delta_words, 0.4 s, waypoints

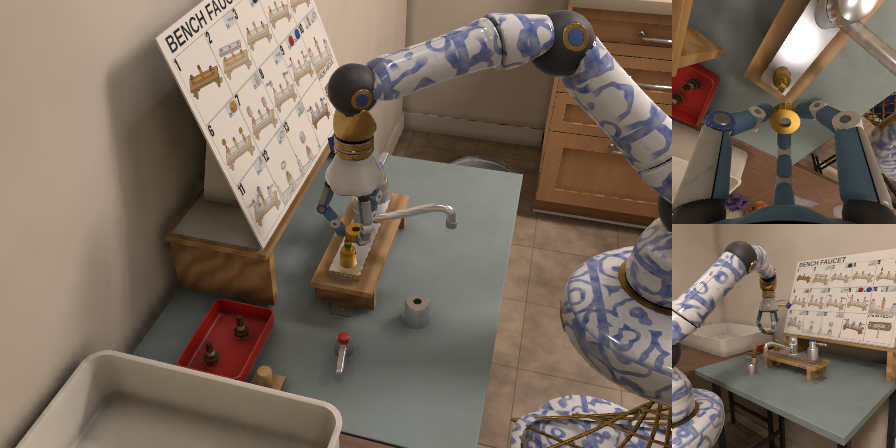R 18 700 888, 1 100 -2, 98 -1 -18, 30, tips 0 -22 146, 21 12 146, -20 12 146. Base. Camera 871, -1 61 79, 100 2 0

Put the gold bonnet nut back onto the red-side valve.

R left 12 down 2 away 25 ccw 15 close 15t500515494i482489491m517490491 B500500500
